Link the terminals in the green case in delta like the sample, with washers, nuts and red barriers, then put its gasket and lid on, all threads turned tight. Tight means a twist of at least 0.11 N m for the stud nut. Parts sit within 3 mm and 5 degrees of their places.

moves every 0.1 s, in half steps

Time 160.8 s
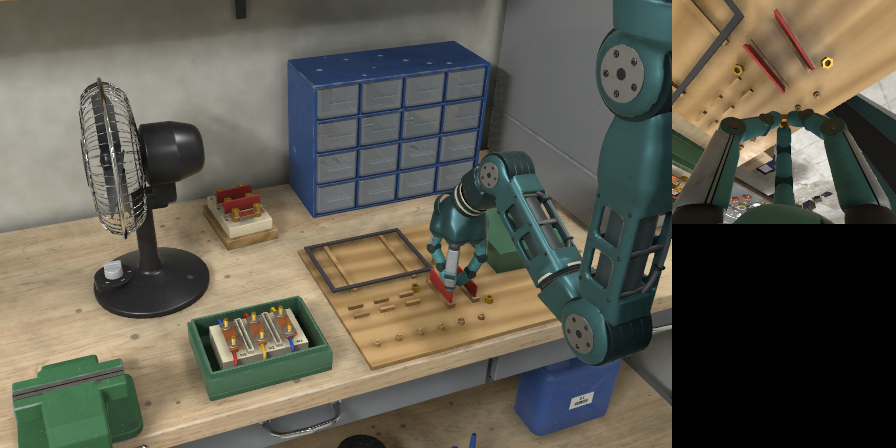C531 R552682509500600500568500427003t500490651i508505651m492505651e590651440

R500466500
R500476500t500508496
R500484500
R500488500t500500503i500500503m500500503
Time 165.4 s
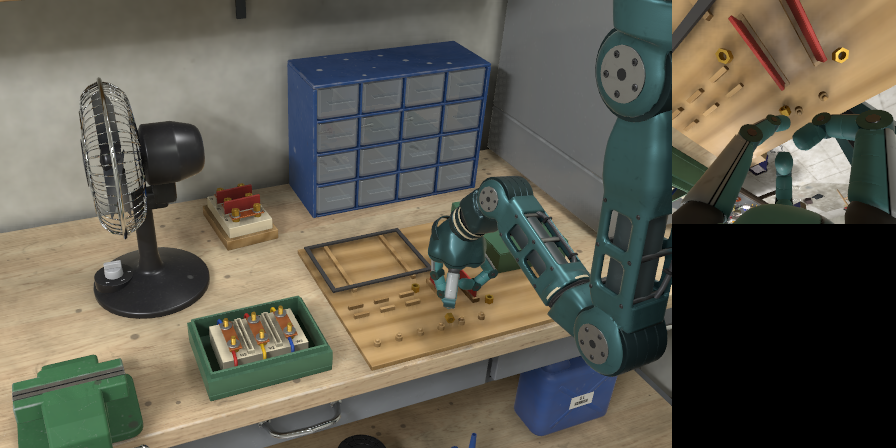C531 R552692505500600500573500431010t500500652i517510613m483510613e592651435

R503508509
R502510502
R500512500
R500514498
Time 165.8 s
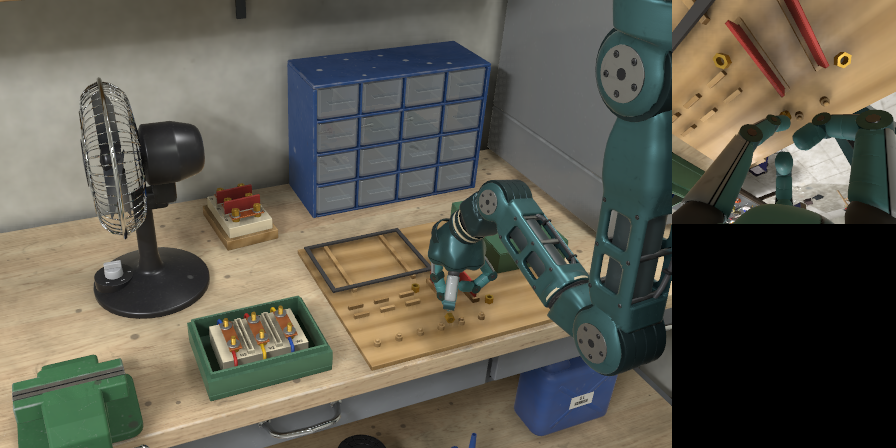C531 R552694506500600500573500431010t500500652i517510613m483510613e592651435

R500512500
R500510500
R499508504
R499506506
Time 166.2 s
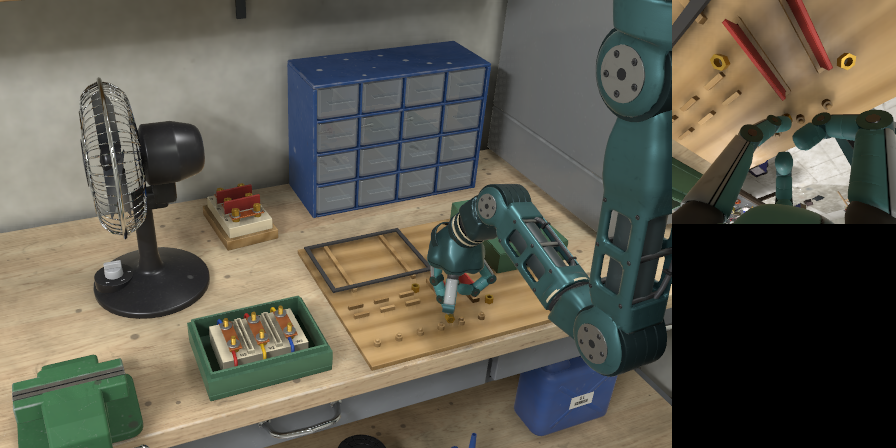C531 R552696506500600500573500431011t500502651i517510613m483510613e592651435

R499506506
R499506506t500497502
R499506508
R501506508t500495503
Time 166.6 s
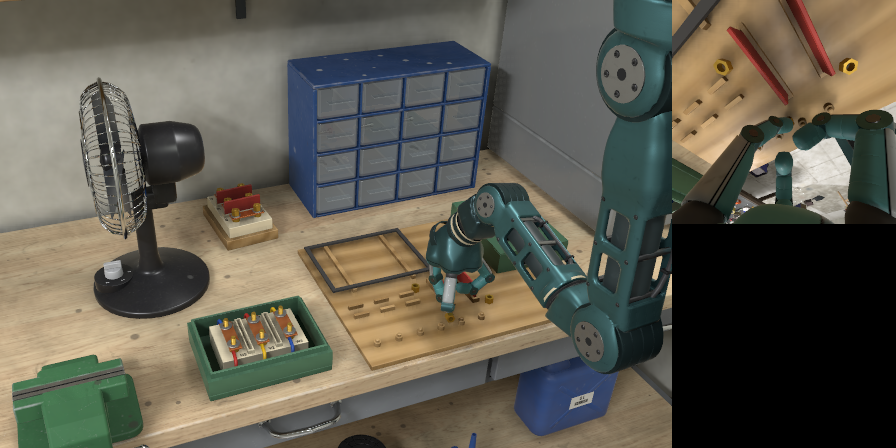C531 R551696507500600500573500431012t500504650i517510613m483510613e591651436

R501508508t500494504
R501510508t500493504
R499510508
R499510506t500494503
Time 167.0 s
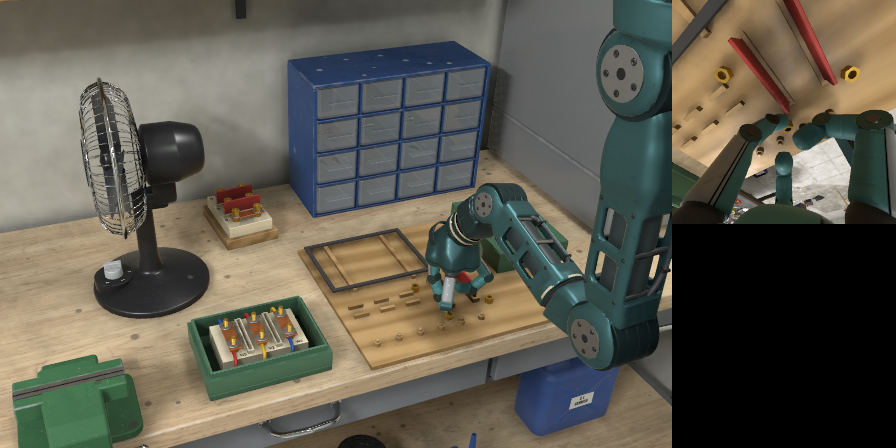C531 R551697509500600500573500431011t500497654i517510613m483510613e591651438

R497496508t500501500
R499488506t500503499
R499484506t500503498
R499486504
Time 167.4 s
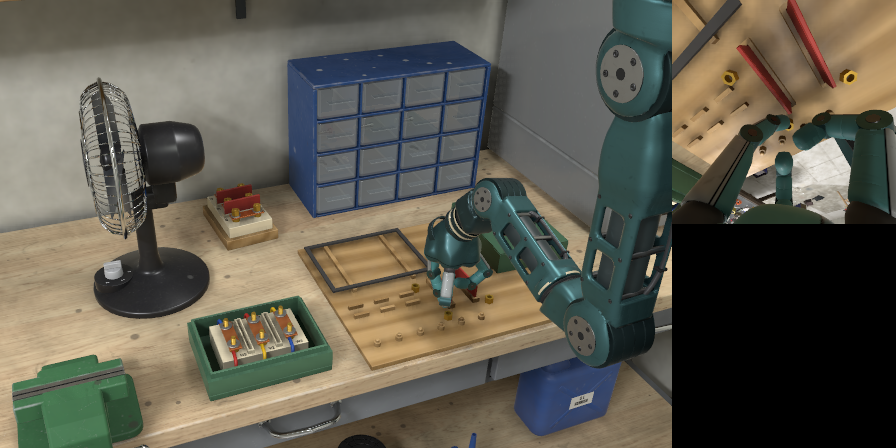C531 R551695510500600500573500431010t500500653i517510613m483510613e590651439

R499486496
R501486484
R501484472
R500482465
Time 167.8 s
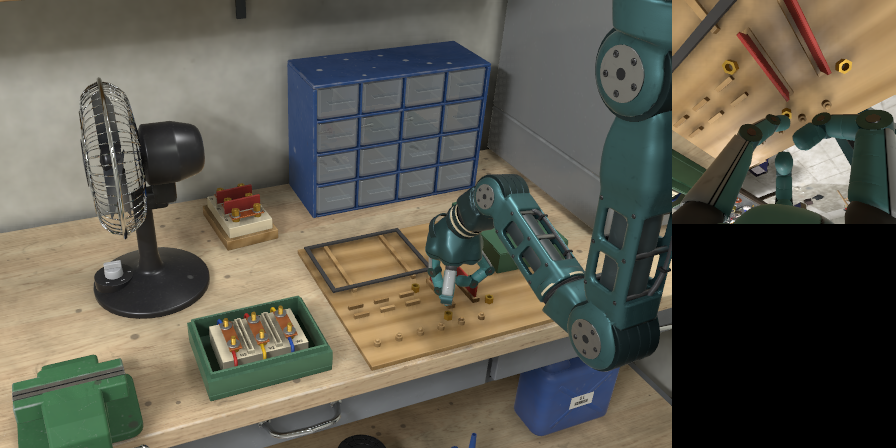C531 R551692507500600500573500431010t500500652i517510613m483510613e591651437

R501486472
R501490482
R499496492
hold
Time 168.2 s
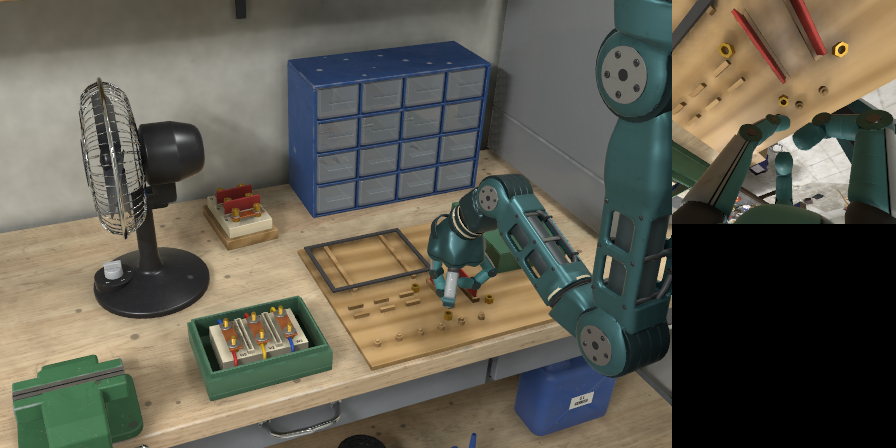C531 R551690503500600500573500431010t500500652i517510613m483510613e593651434

hold
hold
hold
R500490500
R500480500
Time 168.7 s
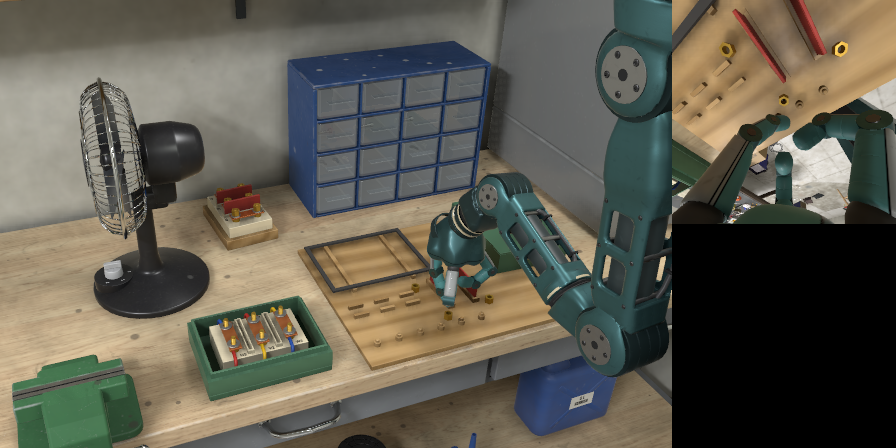C531 R551689503500600500573500431010t500500652i517510613m483510613e593651435

R500470500
R500468500
R500472500
R500482500
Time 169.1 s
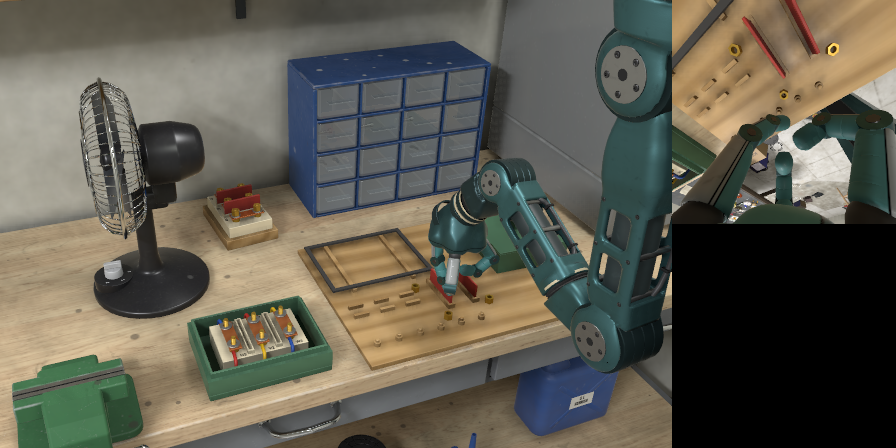C531 R551683503500600500573500431010t500500652i517510613m483510613e592651437

R500490500
hold
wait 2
Rt500496502i501501504m499501504
Rt500476507i509505521m491505521
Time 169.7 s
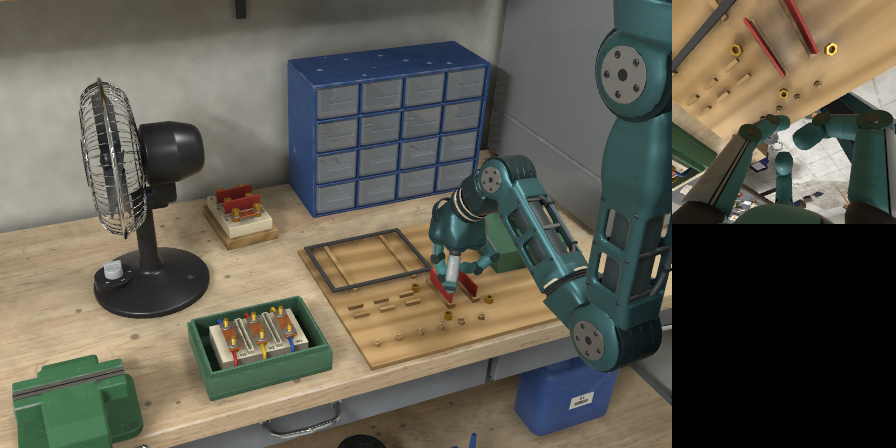C531 R551683503500600500573500431010t500499653i517510613m483510614e591651437

Rt500452508i530517538m470517537
Rt500434501i544525534m456525533
Rt500444494i545526516m455526516
hold
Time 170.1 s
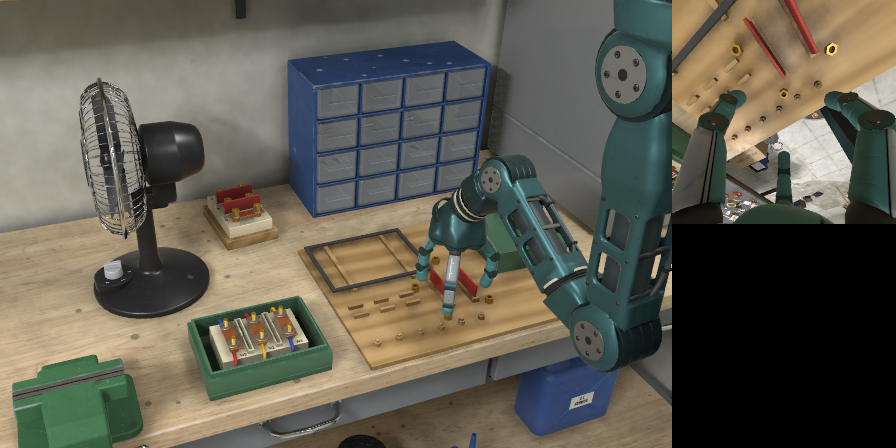C531 R551683503500600500573500431121t500432658i560535654m440534654e591651437

Rt500484495i513508499
Rt500493497m496503499
Ri501501500
Rt500499499
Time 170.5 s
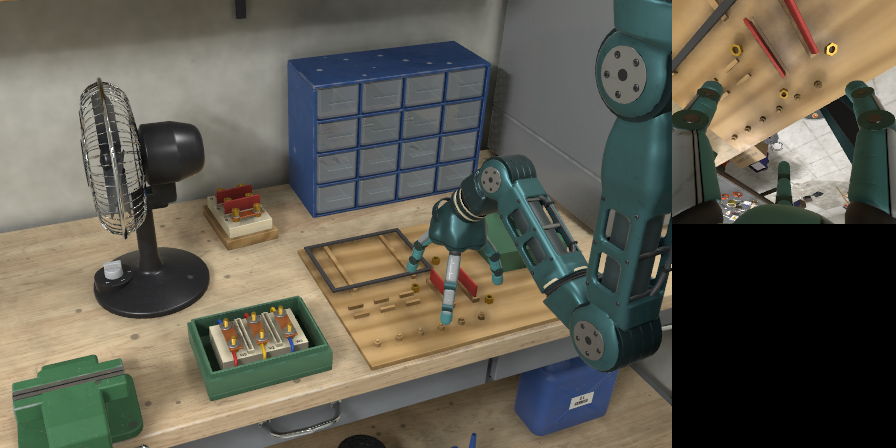C531 R551683503500600500573500431148t500416653i573542653m428542652e591651437

Rt500511500i495497500m505497500
Rt500513500i490495500m510494500
R500498500500498500500t500511500i491495500m510494500
R500496500t500507500i491495500m510494500
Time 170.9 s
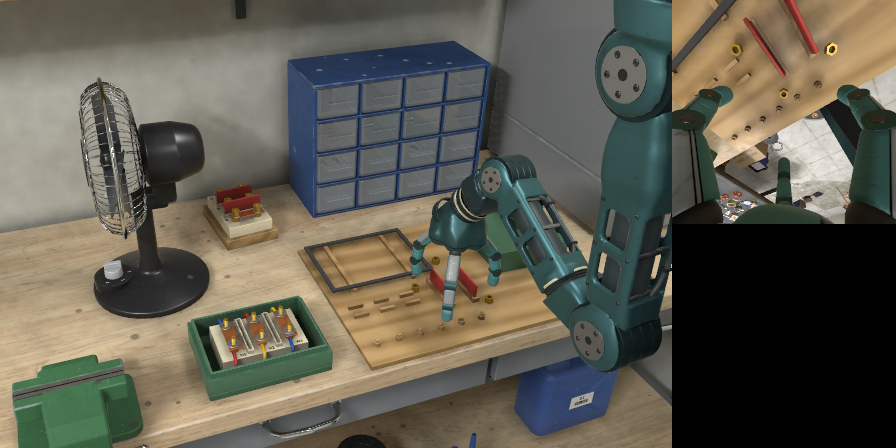C531 R551683503500600500573500432129t500428653i564537653m437536653e591651437

R500494500500496500500t500505500i491495499m510494500
R500494500500496500500t500504500i491495500m510494500
R502492502500496500500t500505500i491495500m510494500
R502490500500494500500t500507500i490494500m510494500
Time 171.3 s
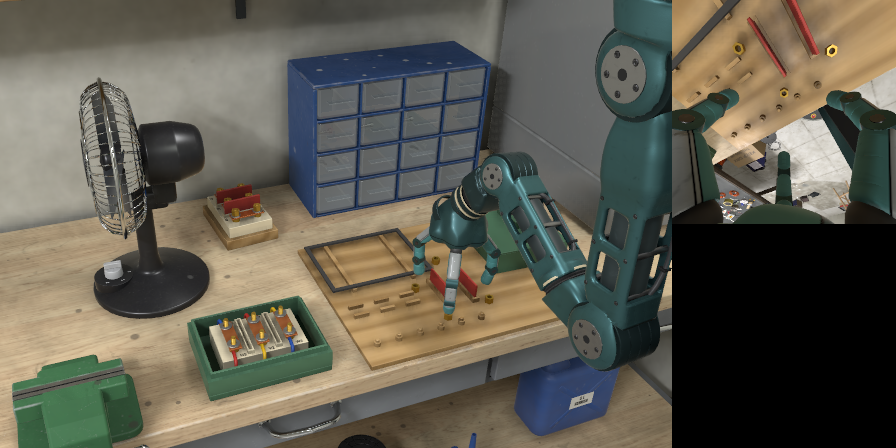C531 R551681503500600500575500434107t500435653i553531653m449530653e591651438

R500488500500492500500t500508500i491495500m510494500
R500488500500492500500t500508500i490494500m510494500
R500486502500492500500t500508500i490494500m510494500
R499484504500492500500t500508500i490494500m510494500
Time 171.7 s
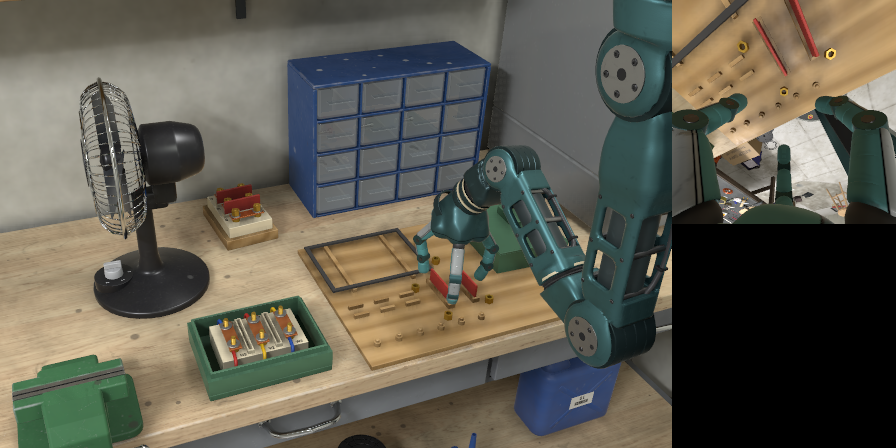C531 R551679503500600500578500438082t500445653i541524653m461523653e590651439

R501488508500490500500t500508500i489494500m511494500
R502494513500488500500t500511500i489494500m511494500
R502504513500488500500t500512500i489494500m511494500
R503512509500488500500t500512500i489494500m510494500
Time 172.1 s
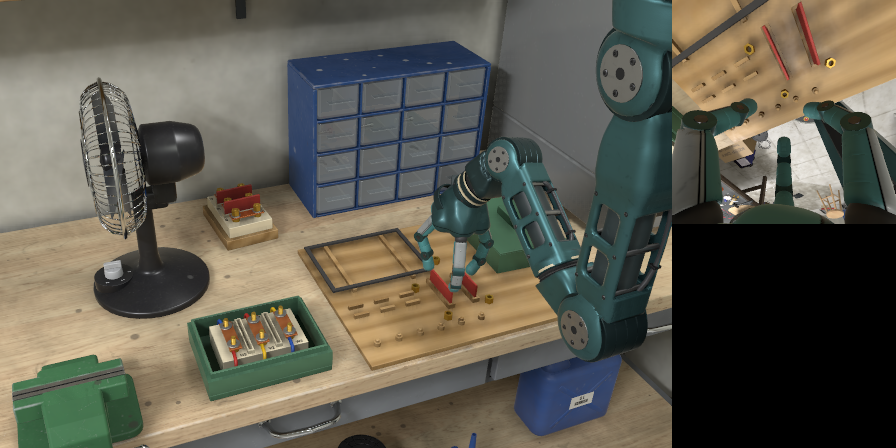C531 R551677506500600500583500444054t500458653i529517653m474515653e589651442

R501518504500488500500t500513500i493496500m505497500
R500520502500488500500t500513500i494497500m504498500
R500520502500488500500t500510499i498499499
R500520502500488500500t500504498i492496497m507496497
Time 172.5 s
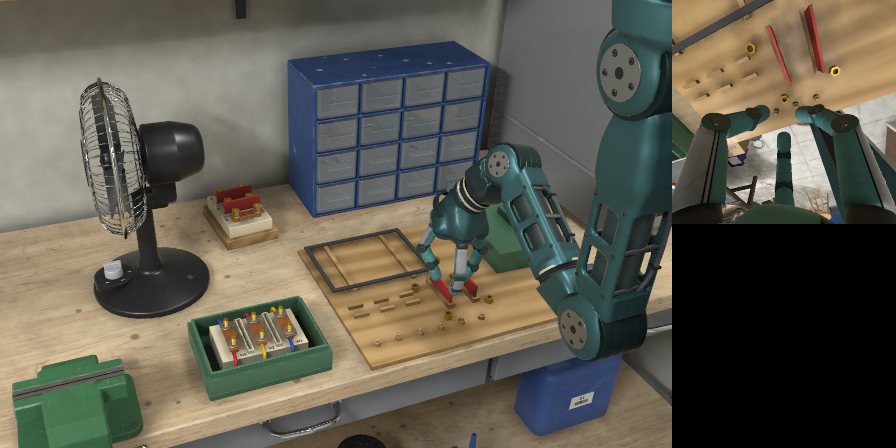C531 R551681506500600500587500452033t500473653i521512653m480512653e589651442

R502518502500490500500t500502500i498499500m501500500
R500516502500490500500t500502500i497499499m503498499
R500516500500490500500t500507498i493496497m507496497
R500516500500490500500t500501500i501501500m498501500
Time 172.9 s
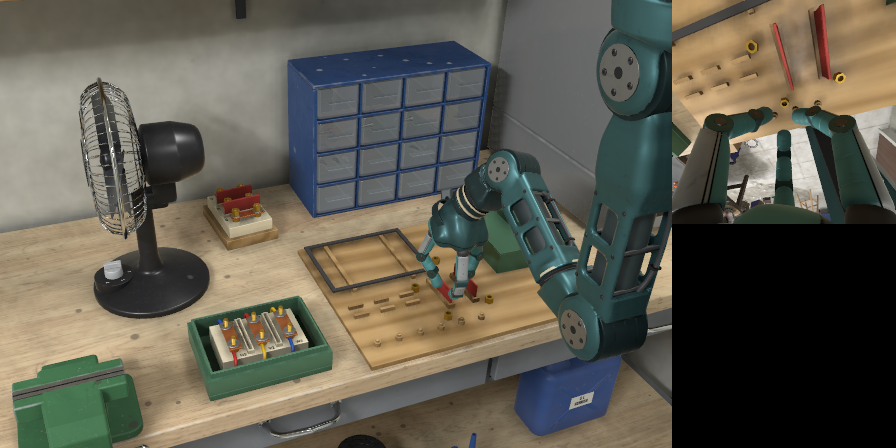C531 R552685507500600500591500458022t500477652i516509651m485509651e589651441

R500514500500492500500t500500501i503502502
R500514500500492500500
R500512500500492500500
R500512500500492500500
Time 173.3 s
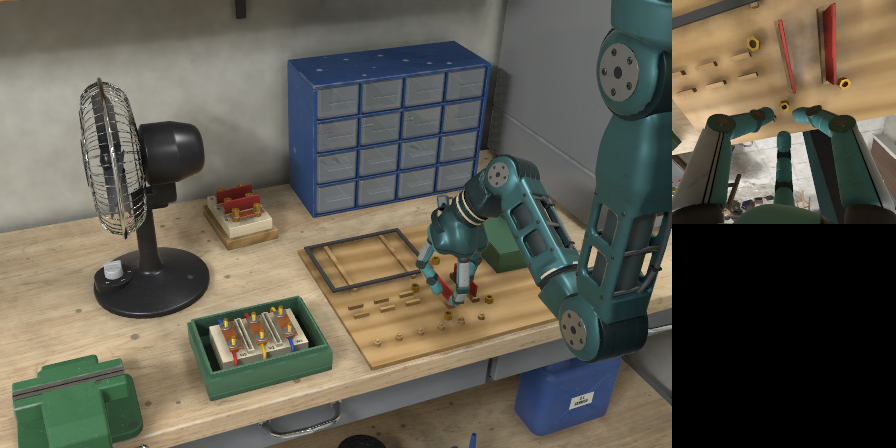C531 R552688506500600500593500464027t500477652i519511653m481511652e589651441

R500510500500494500500
R500510500500494500500
R500510500m500500501
R500510500
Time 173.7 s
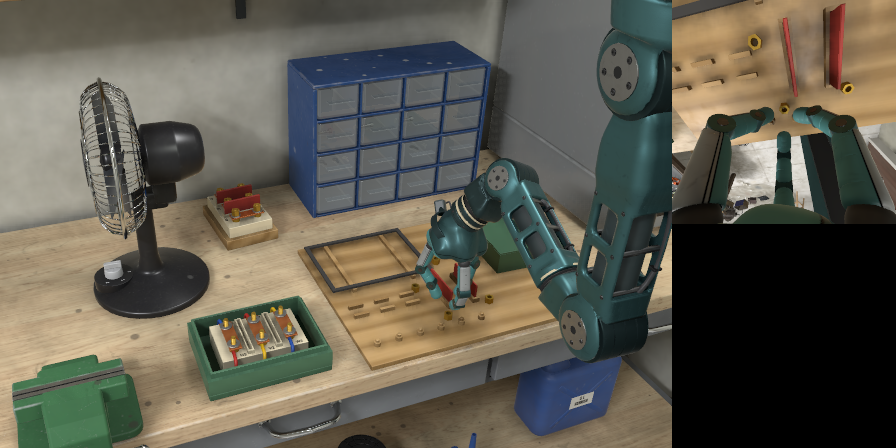C531 R552690507500600500595500468028t500477653i519511653m481511652e589651441

R500508500
R500508500
R500506500
R500506500
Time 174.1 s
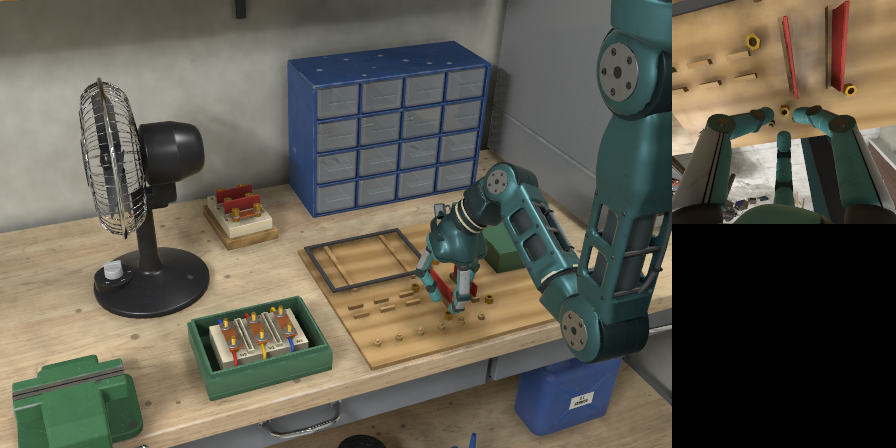C531 R552692507500600500595500468028t500477653i519511653m481511653e589651441

R500504500
R500504500
hold
R500502500
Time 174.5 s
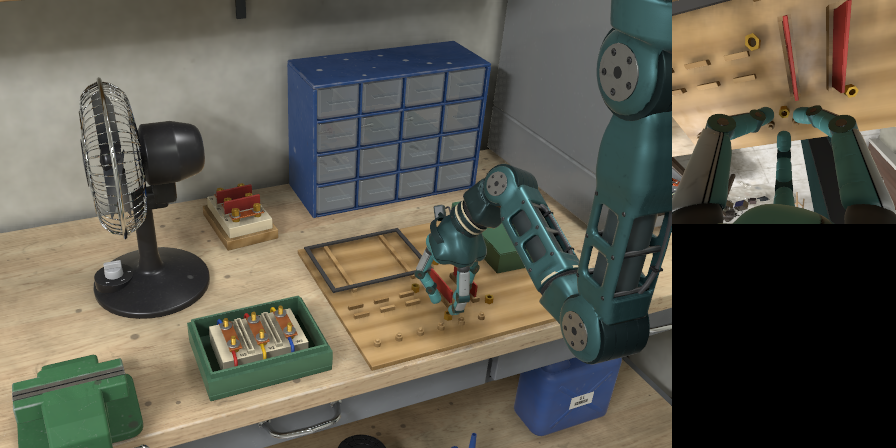C531 R552692507500600500595500468028t500477653i519511653m481511653e589651441

hold
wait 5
R500506500500496500500
R500512498500494502500
R500514498500494502500
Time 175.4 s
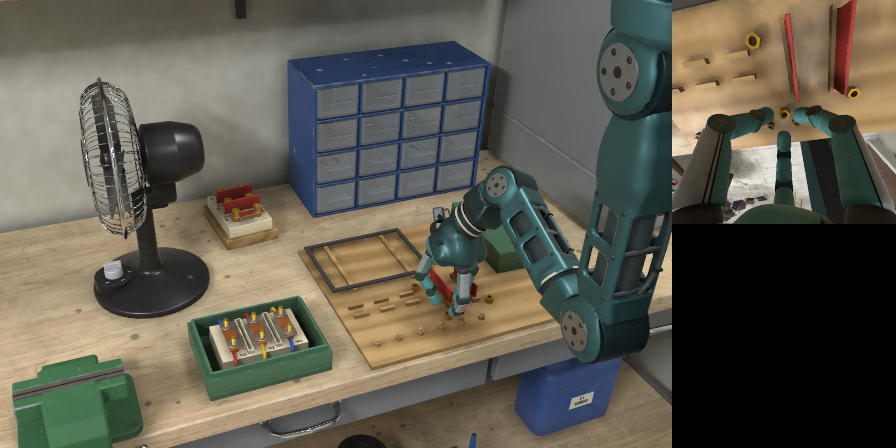C531 R552694507500600500595500470028t500477653i519511653m481511653e589651440

R500516500500496500500
R500516500
R500516500
R500516500
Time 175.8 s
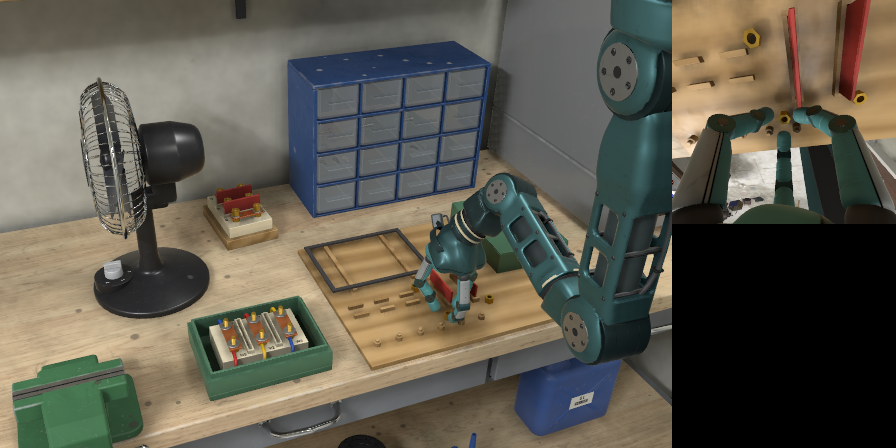C531 R552697506500600500596500472028t500477653i519511653m481511653e589651440

R500516500
R500510500
hold
hold
Rt500505500i495497500m505497500
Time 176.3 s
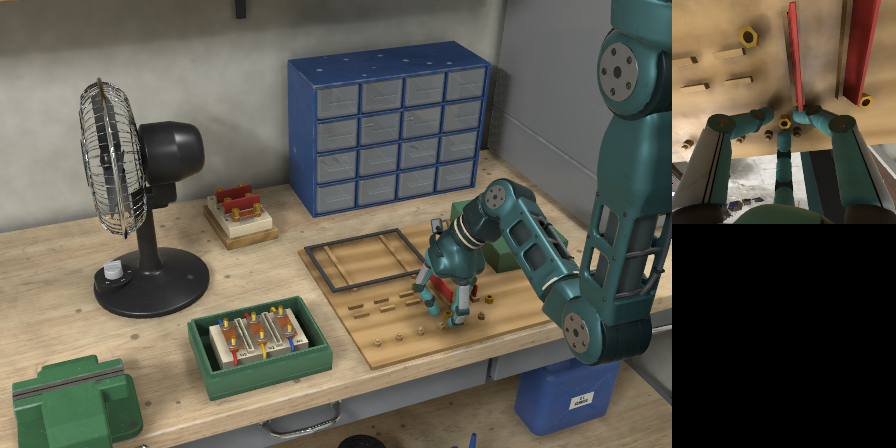C531 R552699506500600500596500472027t500477653i519511653m481511653e589651440

hold
Rt500505500i495497500m505497500
Rt500505500i495497500m505497500
Rt500505500i495497500m505497500
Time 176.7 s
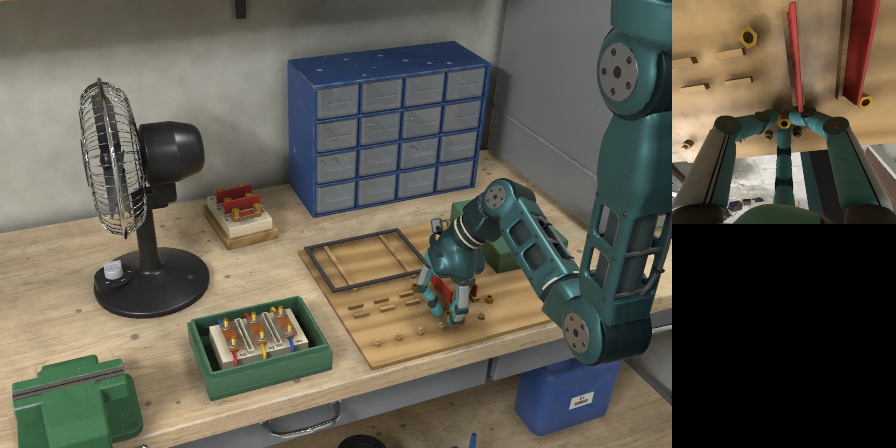C531 R552699507500600500596500471015t500484653i513508653m487508653e589651440

Rt500505500i495497500m505497500
R500502500t500501500i498499499m502499499
Rt500506497i492495495m508495495
Rt500511494i486492491m514492491
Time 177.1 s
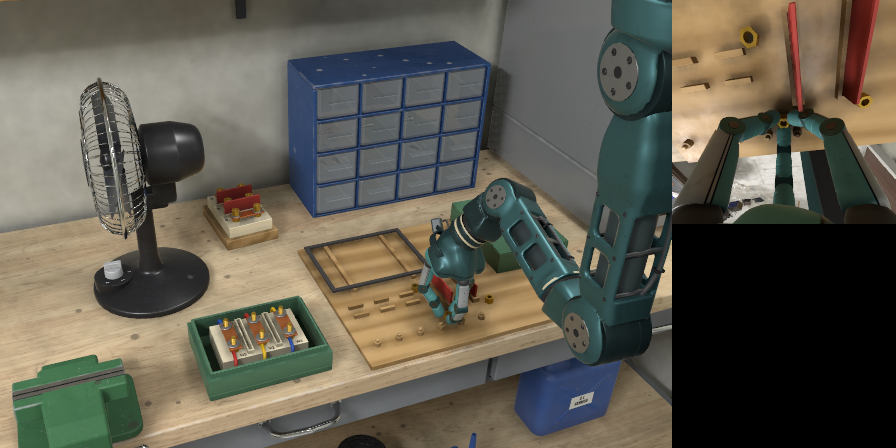C531 R552699506500600500596500472010t500486653i511507653m488507653e589651440

Rt500513493i483490489m517490489
R500498500
R500492500
R500486500
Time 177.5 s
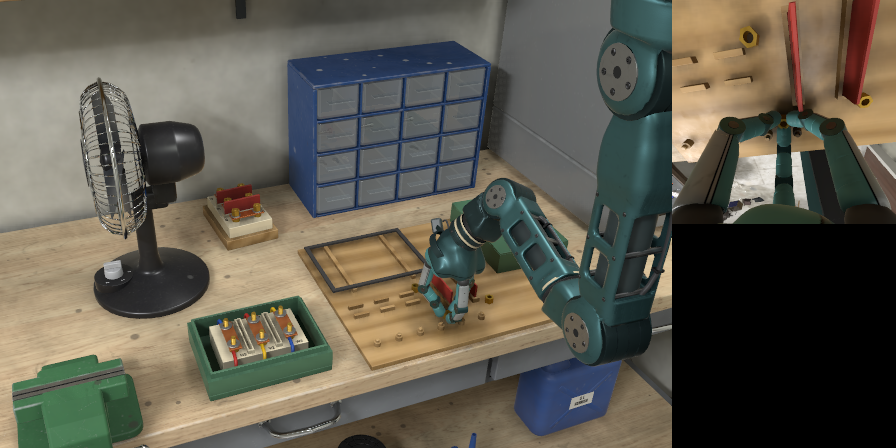C531 R552698506500600500596500472008t500487652i511506652m489506652e589651440

R500482500
R500480500
R500482500500498500500
R500488500
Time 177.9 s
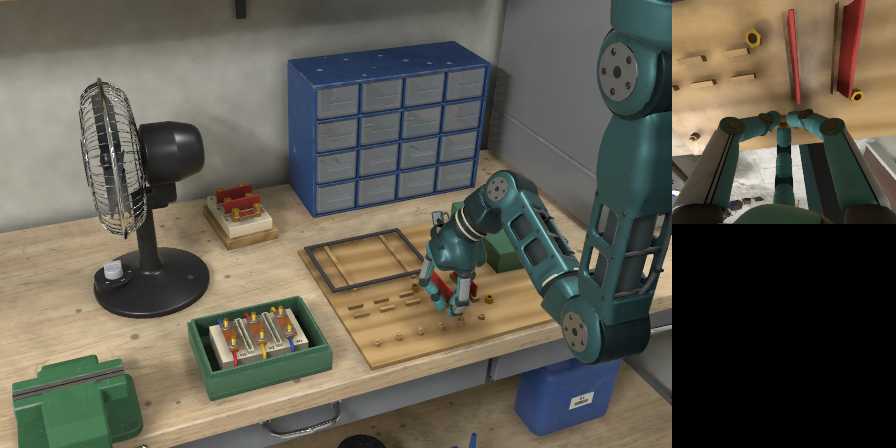C531 R552695506500600500596500472008t500487652i511506652m489506652e589651440

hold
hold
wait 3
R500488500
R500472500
